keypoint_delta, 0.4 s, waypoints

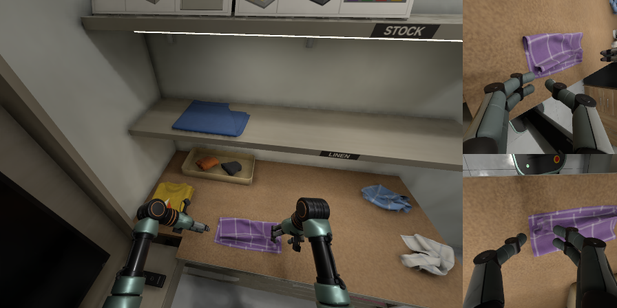R 201 703 280, -17 98 3, -97 -17 17, 42, tips 0 -30 145, 12 29 147, -12 29 147. L -113 704 324, 63 77 11, 74 -56 -37, 16, tips 0 17 145, 12 -16 146, -12 -16 147. Base. Head 0 42. Camera 1604, 0 67 74, 100 0 0

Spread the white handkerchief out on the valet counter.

R498500500504500500496499501t500500500i500500500m500500500 L498500500503498499496503503t500500500i500500500m500500500 B499488496
